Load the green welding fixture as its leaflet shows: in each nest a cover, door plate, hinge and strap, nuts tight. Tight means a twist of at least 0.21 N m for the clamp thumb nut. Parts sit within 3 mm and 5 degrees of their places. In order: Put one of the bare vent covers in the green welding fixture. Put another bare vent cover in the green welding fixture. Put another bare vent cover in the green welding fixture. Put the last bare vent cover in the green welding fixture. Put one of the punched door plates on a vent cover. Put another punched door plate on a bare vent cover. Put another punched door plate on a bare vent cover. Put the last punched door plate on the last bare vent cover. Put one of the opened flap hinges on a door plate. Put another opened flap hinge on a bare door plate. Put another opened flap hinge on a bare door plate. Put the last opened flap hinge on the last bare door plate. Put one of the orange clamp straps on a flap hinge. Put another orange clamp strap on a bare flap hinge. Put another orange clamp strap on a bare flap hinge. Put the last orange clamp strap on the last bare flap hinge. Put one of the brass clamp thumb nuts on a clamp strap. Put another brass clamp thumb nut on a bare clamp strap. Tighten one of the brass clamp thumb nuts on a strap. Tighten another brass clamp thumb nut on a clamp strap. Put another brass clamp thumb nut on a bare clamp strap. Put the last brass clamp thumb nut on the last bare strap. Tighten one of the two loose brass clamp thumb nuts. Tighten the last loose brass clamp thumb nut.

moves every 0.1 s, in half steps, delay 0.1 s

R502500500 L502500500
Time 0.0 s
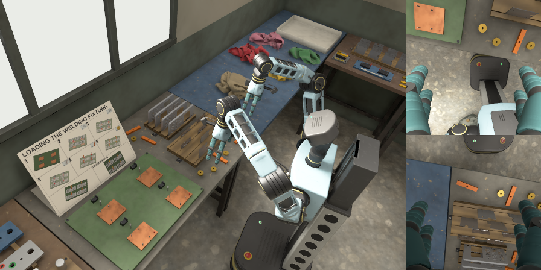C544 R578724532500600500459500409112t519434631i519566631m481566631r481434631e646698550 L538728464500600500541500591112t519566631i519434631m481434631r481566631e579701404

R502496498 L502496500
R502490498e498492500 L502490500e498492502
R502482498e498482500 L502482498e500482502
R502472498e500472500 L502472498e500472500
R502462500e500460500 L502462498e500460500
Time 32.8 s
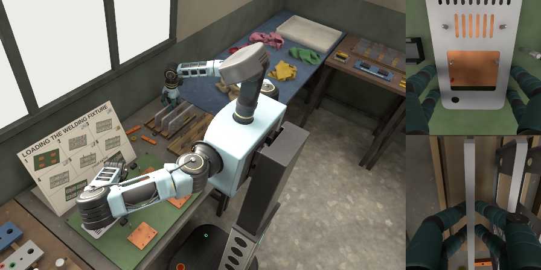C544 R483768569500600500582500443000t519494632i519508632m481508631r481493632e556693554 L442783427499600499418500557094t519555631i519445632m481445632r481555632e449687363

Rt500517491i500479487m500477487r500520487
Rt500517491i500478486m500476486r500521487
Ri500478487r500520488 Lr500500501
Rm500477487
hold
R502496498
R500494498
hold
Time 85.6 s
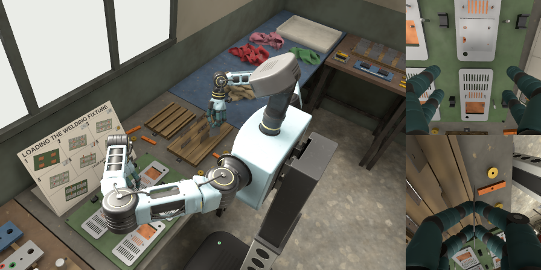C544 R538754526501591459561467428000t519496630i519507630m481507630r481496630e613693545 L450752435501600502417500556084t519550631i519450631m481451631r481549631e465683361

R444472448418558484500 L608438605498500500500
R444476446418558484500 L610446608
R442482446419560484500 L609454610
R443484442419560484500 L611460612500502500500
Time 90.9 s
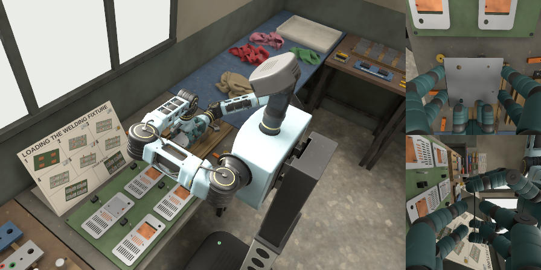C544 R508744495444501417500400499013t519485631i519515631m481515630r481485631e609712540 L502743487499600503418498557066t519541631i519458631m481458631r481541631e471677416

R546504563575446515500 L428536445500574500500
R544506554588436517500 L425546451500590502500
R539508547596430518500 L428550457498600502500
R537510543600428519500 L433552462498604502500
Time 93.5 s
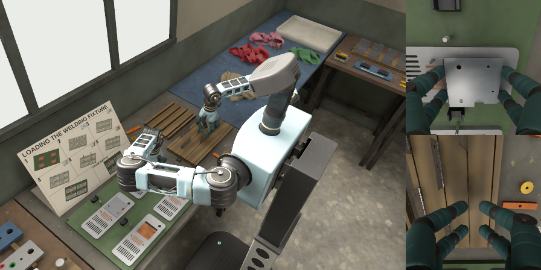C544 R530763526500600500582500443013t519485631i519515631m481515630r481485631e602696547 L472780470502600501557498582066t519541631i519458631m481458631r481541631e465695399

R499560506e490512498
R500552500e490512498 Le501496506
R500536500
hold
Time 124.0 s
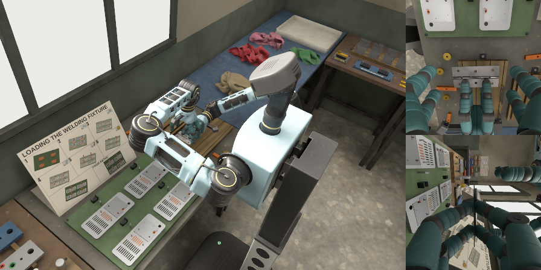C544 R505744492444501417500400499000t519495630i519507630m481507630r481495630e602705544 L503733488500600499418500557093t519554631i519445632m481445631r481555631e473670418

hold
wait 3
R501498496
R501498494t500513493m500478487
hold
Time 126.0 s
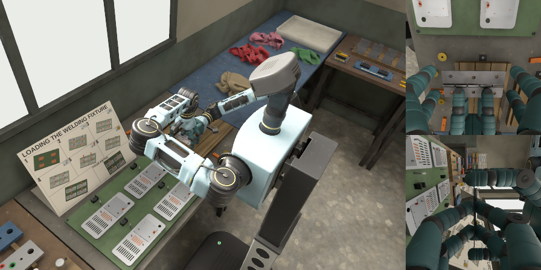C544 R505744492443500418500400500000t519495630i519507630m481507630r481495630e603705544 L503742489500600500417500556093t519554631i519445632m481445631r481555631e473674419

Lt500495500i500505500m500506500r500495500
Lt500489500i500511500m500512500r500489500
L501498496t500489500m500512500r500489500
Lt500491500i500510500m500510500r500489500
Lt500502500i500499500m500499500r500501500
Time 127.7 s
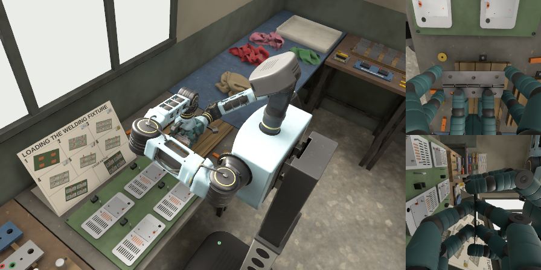C544 R505744492444500417500400500000t519494630i519510631m481510631r481493631e603705544 L503742488500600500417500556076t519546631i519454631m481454631r481547631e473674419

Rt500492500i500507500m500507500
Ri500503500m500503500
Ri500501500
R506498503t500499501 L494500489
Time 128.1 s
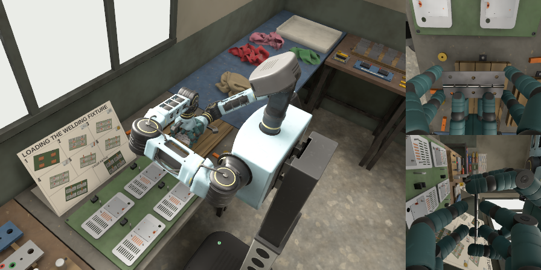C544 R505744492443500418500400500014t519485630i519515631m481515631r481486631e603705544 L503742488500600500417500556076t519546631i519454631m481454631r481546631e473674419

R512498514 L484500473
R525498535504498501500 L464498447
R535500555512492502500 L441496419e462488414
R545500572527480507500e512464512 L418496395e456488389
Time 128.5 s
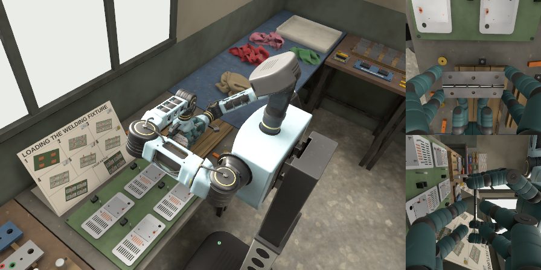C544 R507744495444501417500400499014t519485631i519515631m481515631r481485631e604704544 L500742484500600501417500556076t519546631i519454631m481454631r481546631e471674416

R549504585547466510500 L403496380e459490369
R546506591565452513500m500500501 L392496372
R542508590577446515500 L388500370
R534510585581442516500 L384502369
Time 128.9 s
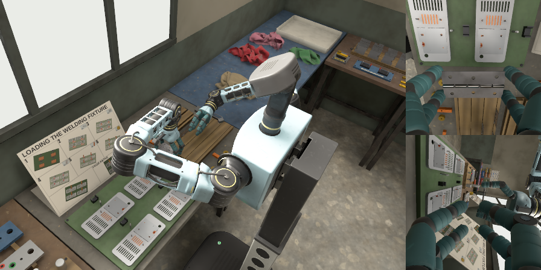C544 R515745507458519411507403476014t519485631i519515631m481515631r481485631e605699546 L485742467500600501417499556076t519546631i519454631m481454631r481546631e464673397

R531512578583440514500 L384506369
R530514574585440514500 L382510369
R528516572585440514500 L382516371
R527518569584440516500 L384526373498502502500e525514389
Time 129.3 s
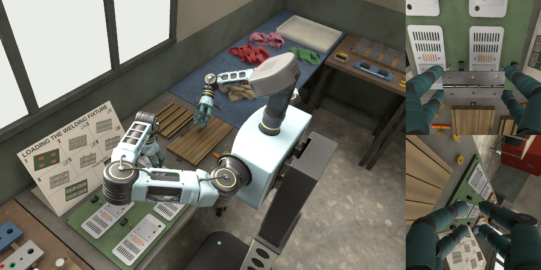C544 R521748519481554418527422443014t519485631i519515631m481515631r481485631e601693547 L467743449501600501417500556076t519546631i519454631m481454631r481546631e463674375

R525520567584440516500 L385534373
R526524565584440516500 L387548377
R526528565584440516500 L390562382
R527538567584440516500e508474501 L401584392
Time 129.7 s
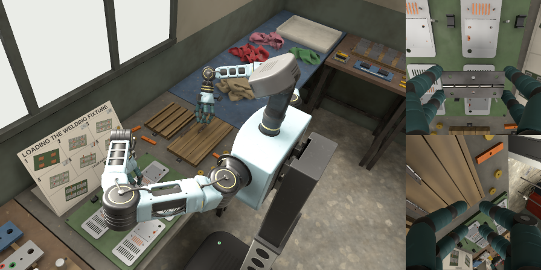C544 R525752530498583445552454428014t519485631i519515631m481515631r481485631e600688548 L449749430501600501418500557076t519546631i519454631m481454631r481546631e466677358

R527550567586438517500 L412608406
R524562561579444515500 L435620428
R519570546565454513500 L459618453
R511560528545468510500 L480594474
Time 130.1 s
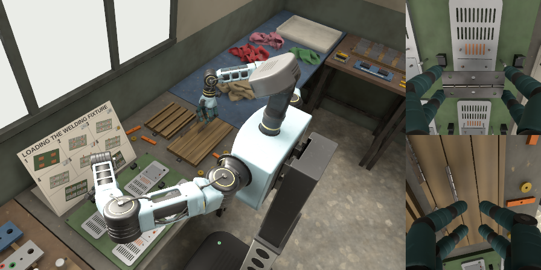C544 R529760541502599484575488435014t519485631i519515631m481515631r481485631e602685548 L436764417501600501418501557076t519546631i519454631m481454631r481546631e468682353

R508540513528480505500 L494560489
R503520505
hold
hold
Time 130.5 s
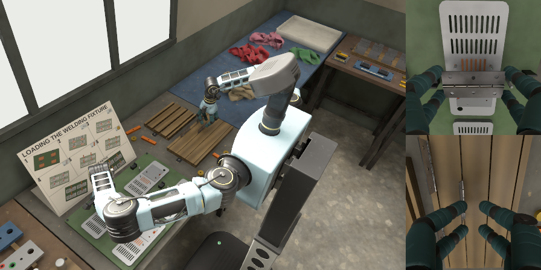C544 R530767544500600500582500443014t519485631i519515631m481515631r481485631e603686548 L434774415500600500418500557076t519546631i519454631m481454631r481546631e468685355

hold
hold
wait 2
R504500503 L502498500
hold
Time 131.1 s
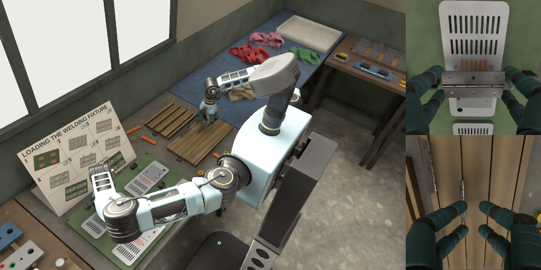C544 R530767544500600500583500444014t519485631i519515631m481515631r481485631e602686548 L434774415500600500418500557076t519546631i519454631m481454631r481546631e468686355

hold
L502498500
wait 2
R488510508 L502506500
R475524516 L502512500500502498500
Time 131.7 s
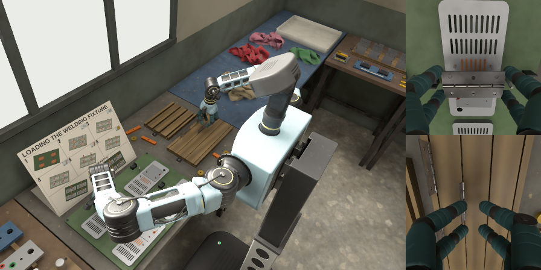C544 R531767544500600500583500444014t519485631i519515631m481515631r481485631e603686548 L434774415500600500418500557076t519546631i519454631m481454631r481546631e468686355

R472540520500500502500 L502522500
R477552516 L502526500
R488554510 L502530498
R495550503 L504528499
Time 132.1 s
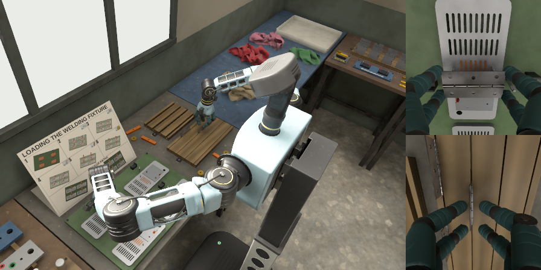C544 R527772547500600500583500443014t519485631i519515631m481515631r481485631e598688548 L434777416501600500418501557076t519546631i519454631m481454631r481546631e467687356

R500534500 L502520498
hold
L502504498
R502502500
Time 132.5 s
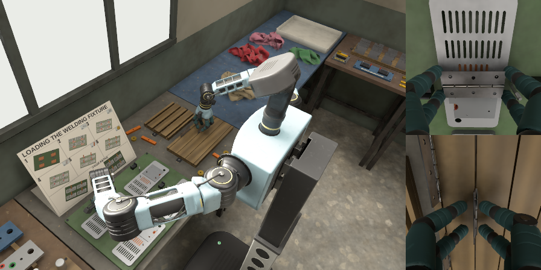C544 R526778547500600500583500444014t519485631i519515631m481515631r481485631e596690548 L434781416501600500418501557076t519546631i519454631m481454631r481546631e467688357

hold
hold
Rt500505500i500496500m500494500r500505500 Lt500498500i500503500m500504500r500497500
Lt500499500i500501500m500501500r500499500
Rt500506500i500496500m500494500r500505500 L502500500t500501500i500499500m500499500r500501500
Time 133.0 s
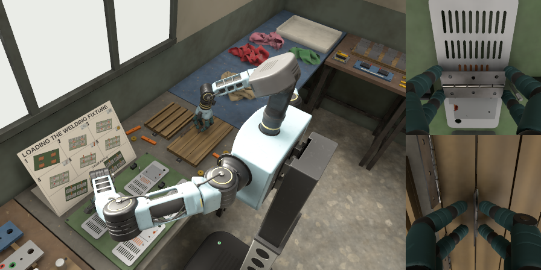C544 R526779548499600500583500444012t519486631i519514631m481514632r481486631e596691548 L434781416501600500418500558076t519546631i519454631m481454631r481546631e467688357

Rt500506500i500496500m500494499r500505500 Lt500503500i500497500m500497500r500503500
Rt500506500i500496500m500494499r500505500 Lt500504500i500496500m500496500r500504500
Ri500496500m500499499r500505500
Rt500501499i500496500r500504500 Lr500504500
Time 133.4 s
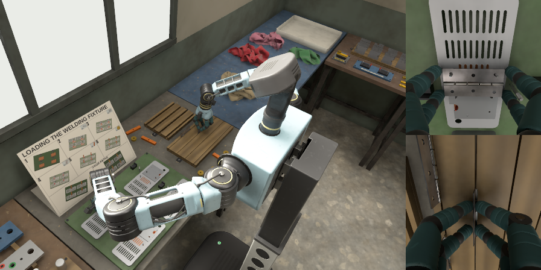C544 R526779548500600500583500444000t519493632i519509631m481508632r481492631e596691548 L434781416501600500418500558081t519549631i519451631m481451631r481548631e467688357

Rt500504498i500496498m500493497r500504498
Rt500510495i500487493m500483492r500512493 Lr500504500
Rt500515492i500479488m500476487r500520488
Rt500516491i500478487m500475486r500522487 Lr500504499
L502500500r500504499
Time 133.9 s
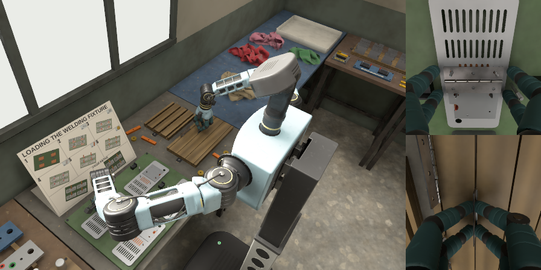C544 R526779548500600500583500444000t519495631i519507630m481507631r481495630e595691548 L434781416501600500418500558084t519550631i519449631m481450631r481550632e467688357

Rt500515492 L504500503r500505499
L503500505
L505500505
Lr500502500
L504498501r500498500
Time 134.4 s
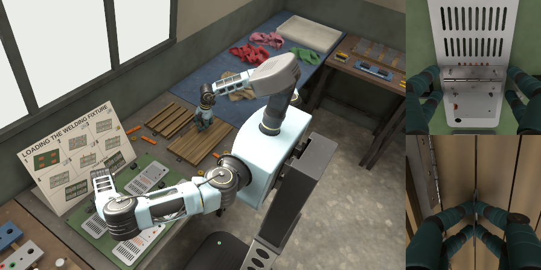C544 R526779548500600500583500444000t519496630i519507630m481507631r481495630e596691548 L435781416501600500418500558085t519550631i519449631m481450631r481553631e467688358

Lr500497500
hold
hold
R500478498 L502470500
R500456498498504500500 L504438501
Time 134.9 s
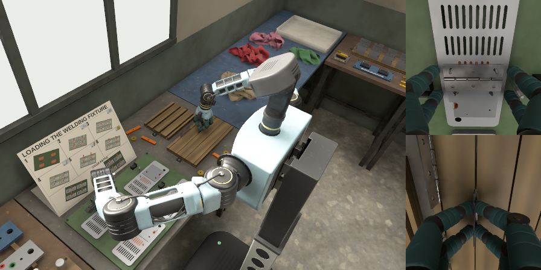C544 R526779548500600500583500444000t519496630i519507630m481507631r481495630e596691548 L435781416501600500418501558085t519550631i519449631m481450631r481551631e467688358

R498426489484512497500 L512396512t500501500e506460479
R495406479467524492500e504472503 L524370524
R492400462447538489500 L547364548
R487404447433548487500 L568370568500500500500
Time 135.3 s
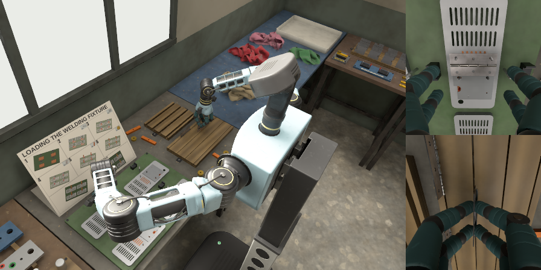C544 R526770546501600494580496440000t519496630i519507630m481506631r481495630e597688548 L436769418500600501418500557085t519551631i519449631m481450631r481551631e468684354

R483420432423554485500 L584388589
R480432426419556484500 L596404601
R480444424416558484500 L603418609
R481454422416558484500 L611430614
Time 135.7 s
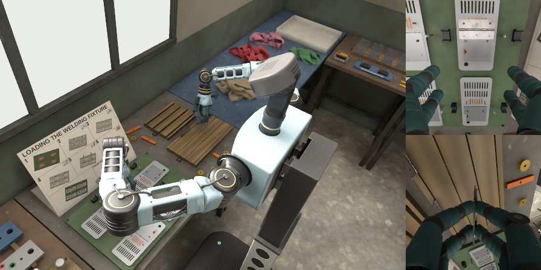C544 R523756535500589455558463427000t519496630i519507630m481506631r481495630e596687548 L449749432500600501418499557086t519551631i519449631m481450631r481551631e466677360

R479460421416558484500 L614442619498500500500e476466607
R479466421416558484500 L617450621
R479470419416560484500 L617456623
R477474417416560484500 L619462624
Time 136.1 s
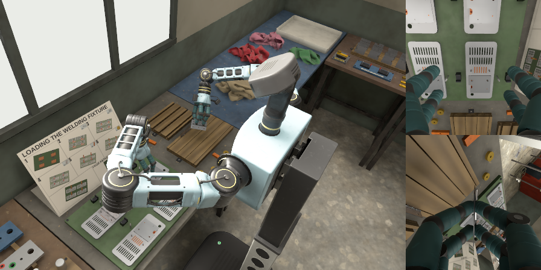C544 R519751524489567426535433435000t519496630i519507630m481506631r481495630e597691548 L463741447500600500418500557086t519551631i519449631m481450631r481551631e463673372

R476478411418560484500 L619468624
R474480404418560484500 L621472624
R467482397419558484500e528542489 L621476624
R461484392423556485500e520544487 L619480622
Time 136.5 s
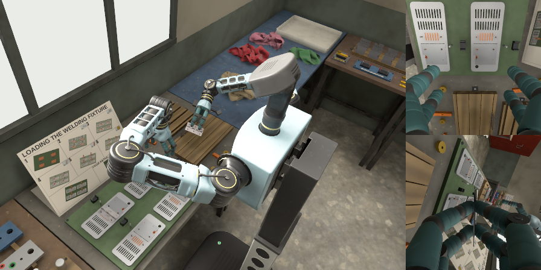C544 R515746511467532411513408462000t519496630i519507630m481506631r481495630e602697546 L481735466499600499418500557086t519551631i519449631m481450631r481551631e464670392

R458490398437544487500 L611484614
R460494412455532490500 L597490598
R472498438 L568494566
L540496537502498500500
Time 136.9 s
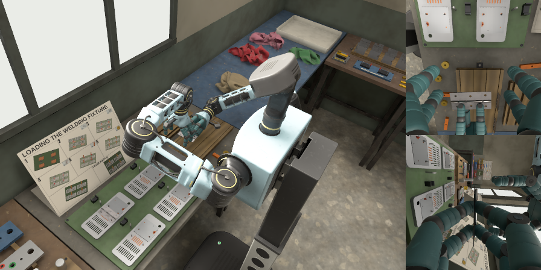C544 R508744496447504415502400494000t519496630i519507630m481506631r481495630e603703545 L498733484500600499418500557086t519551631i519449631m481450631r481551631e471669413

R493500481
L508498503
R499498496500502500500
hold
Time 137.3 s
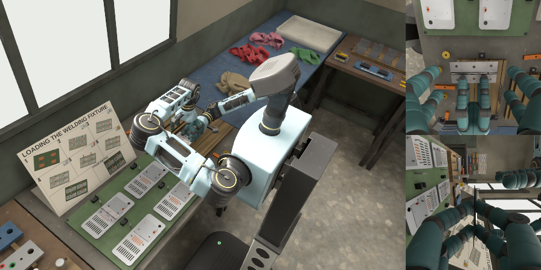C544 R506744492444500417500400500000t519496630i519507630m481506631r481495630e603705544 L503732488499600499418500557086t519551631i519449631m481450631r481551631e474669419

hold
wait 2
R501498494t500514493i500478487r500522486 L499500496
R499498494 L499500494
hold
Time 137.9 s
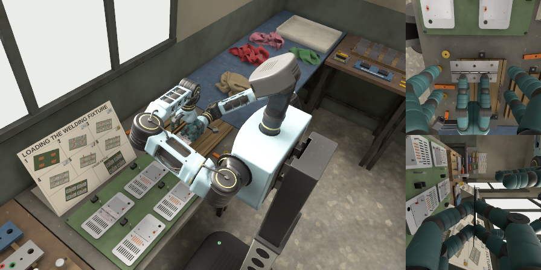C544 R505744492443500418500400500000t519496630i519507630m481506631r481495630e603705544 L503732489500600500418500557086t519551631i519449631m481450631r481551631e474669419

hold
hold
hold
L498520498500500498500t500503500i500496500m500496500r500503500
L498542498499500496500e499514504
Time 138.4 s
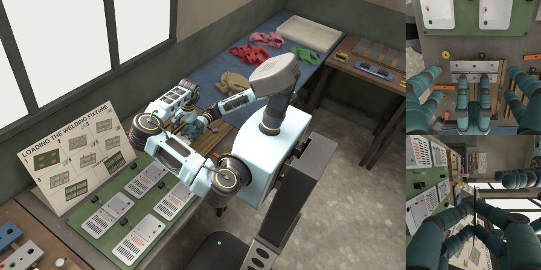C544 R505744492443500418500400500000t519496630i519507630m481506631r481495630e603705544 L503733488500600500418500557086t519551631i519449631m481450631r481551631e473669418

L498556498e499522506
L498556498
L500538498t500501500
L500522498
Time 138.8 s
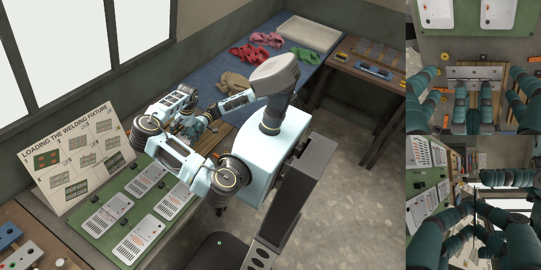C544 R505744492443500418500400500000t519496630i519507630m481506631r481495630e603705544 L503739488501600499418502557092t519554631i519446631m481446631r481554631e473671419

hold
L501502496
hold
hold
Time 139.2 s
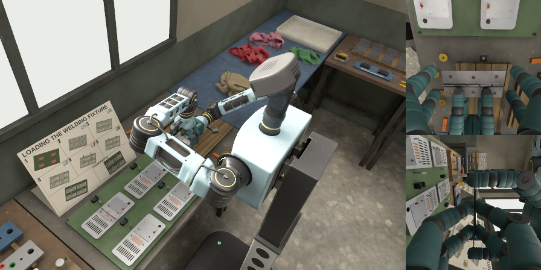C544 R505744492443500418500400500000t519496630i519507630m481506631r481495630e603705544 L503742488501600499418502557093t519555631i519446631m481446631r481554631e473673419

Lt500488500i500511500m500512500r500487500
hold
Lt500489500i500511500m500512500r500488500
Lt500501500i500499500m500499500r500501500
Lt500497500i500504500m500505500r500494500
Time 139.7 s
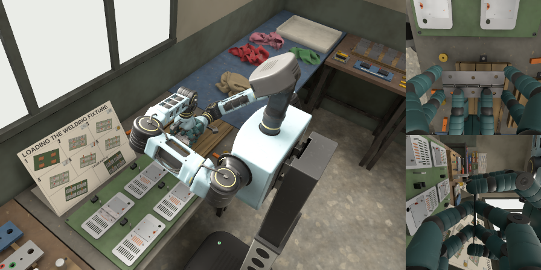C544 R505744492443500418500400500000t519496630i519507630m481506631r481495630e603705544 L503742488501600499418502557077t519546631i519453631m481453631r481546631e473673419

Lm500506500
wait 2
Rt500510495i500483490m500482490r500517490
Rt500503498i500494497m500494497r500506497
Rt500499500i500501500m500501500r500499500
Rt500497500i500503500m500503500r500497500
Rt500495500i500505500m500505500r500495500
Rt500491500i500508500m500507500r500492500
hold
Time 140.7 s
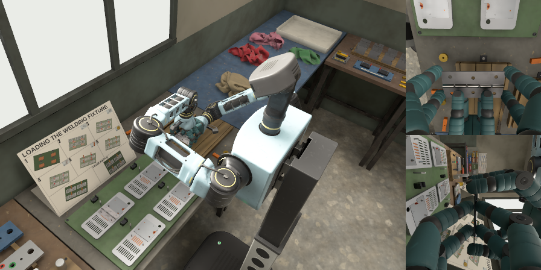C544 R505744492443500418500400500002t519492631i519511630m481510631r481492631e603705544 L503742488501600499418502557076t519546631i519453631m481454631r481546631e473673419

Ri500502501m500503500
R504500499 L499500496
R512500512 L494500487
R523500532504498501500 L486500475
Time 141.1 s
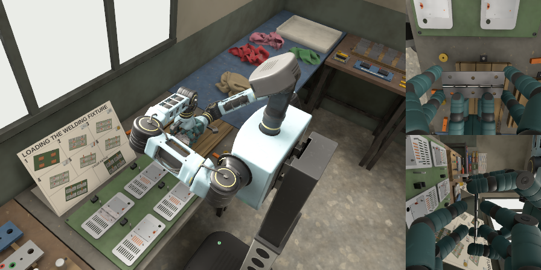C544 R505744492443500418500400500015t519485631i519516631m481515631r481485631e603705544 L503742488501600499418502557076t519546631i519453631m481454631r481546631e473673419

R532502560520486503500 L472502461
R537504583541470509500 L458504448
R527510592565452513500 L439514439
R515514592582440516500 L422524432
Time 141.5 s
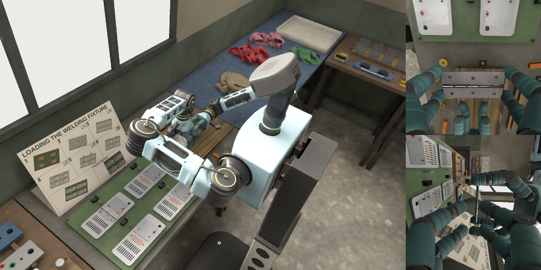C544 R510744499447506415502400492014t519485631i519515631m481515631r481485631e605702545 L499743484501600499418502557076t519546631i519453631m481454631r481546631e471672415

R502518584594432518500 L412536430
R495520578601430517500 L408544430500500500500
R492524572603428517500 L408550434
R491524567605428518500 L411556436502500502500
